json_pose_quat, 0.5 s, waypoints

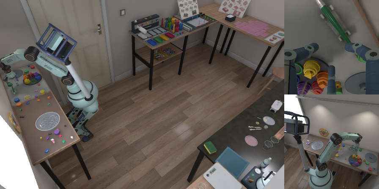R 413 -332 70, 0 0 -100, 34 -94 0, 62, tips 0 -39 147, 34 20 147, -34 19 147. Base. Camera 266 1597 1411, -42 -56 -71, -80 60 1
{"arm": {"position": [0.413, -0.332, 0.070], "rotation": [0.000, 0.985, 0.175, -0.001], "gripper": 0.062, "thumb": [0.000, -0.039, 0.147], "index": [0.034, 0.020, 0.147], "middle": [-0.034, 0.019, 0.147]}, "base": [0.000, 0.000, 0.000]}

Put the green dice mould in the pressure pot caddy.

{"arm": {"middle": [-0.035, 0.019, 0.147]}, "base": [-0.022, -0.075, -0.001]}
